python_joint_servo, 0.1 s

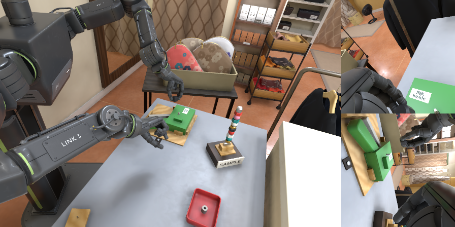R joints 101 82 -113 136 37 -33 6, 478 -234 118, 64 -18 -75, 42 90 14, 13, tips 12 21 105, 13 58 106, 6 36 62, -8 34 55, -18 33 50. L joints 111 20 -118 106 68 -69 124, 534 26 102, 3 -22 -97, -89 -46 8, 18, tips 13 -24 104, 19 -55 105, 5 -54 105, -8 -36 47, -18 -35 43. Torso joints 657. Base. Camera 439 -676 585, 9 77 -63, 100 -6 8
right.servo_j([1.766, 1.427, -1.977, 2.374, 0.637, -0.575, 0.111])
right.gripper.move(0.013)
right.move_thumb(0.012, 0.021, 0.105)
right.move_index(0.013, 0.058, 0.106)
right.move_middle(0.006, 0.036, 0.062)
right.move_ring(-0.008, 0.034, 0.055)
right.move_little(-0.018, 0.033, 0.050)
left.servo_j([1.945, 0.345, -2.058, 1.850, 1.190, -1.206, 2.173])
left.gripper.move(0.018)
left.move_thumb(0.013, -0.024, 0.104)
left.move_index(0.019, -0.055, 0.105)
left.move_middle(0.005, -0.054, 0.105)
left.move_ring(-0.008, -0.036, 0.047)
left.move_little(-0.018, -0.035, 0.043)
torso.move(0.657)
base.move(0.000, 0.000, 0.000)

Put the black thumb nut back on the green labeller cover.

right.servo_j([1.765, 1.426, -1.977, 2.373, 0.636, -0.575, 0.112])
right.move_index(0.012, 0.058, 0.106)
left.servo_j([1.965, 0.140, -2.089, 1.655, 1.361, -1.339, 2.210])
left.gripper.move(0.003)
left.move_thumb(0.014, -0.035, 0.101)
left.move_index(0.018, -0.047, 0.103)
left.move_middle(0.005, -0.051, 0.104)
left.move_little(-0.018, -0.034, 0.043)
